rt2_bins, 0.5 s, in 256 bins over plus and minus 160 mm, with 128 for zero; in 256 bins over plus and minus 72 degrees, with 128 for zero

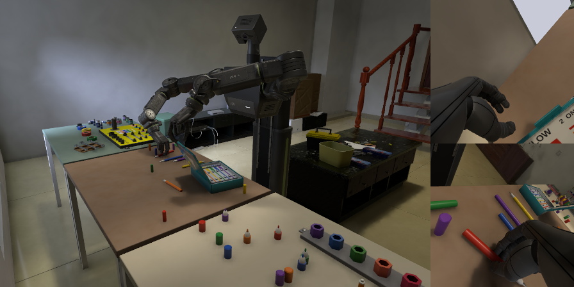R 453 -212 12, 0 -1 -100, -29 96 -1, 7, tips 13 28 104, 20 48 105, 5 48 105, -8 34 53, -18 33 49. L 585 199 216, 0 0 -100, -98 18 0, 21, tips 12 -23 104, 20 -56 106, 5 -56 105, -8 -34 56, -18 -33 50. Base. Camera 1061 1058 517, -56 -77 -31, -81 59 0

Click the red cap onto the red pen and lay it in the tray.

0 135 132 173 128 128 98 255 127 127 128 128 127 128 128 128 128 128 128 126 128 128 126 128 128 128 128 128 128 189 128 128 128 128 128 128 128 128 128 128 128 128 128 128 128 128 128 128
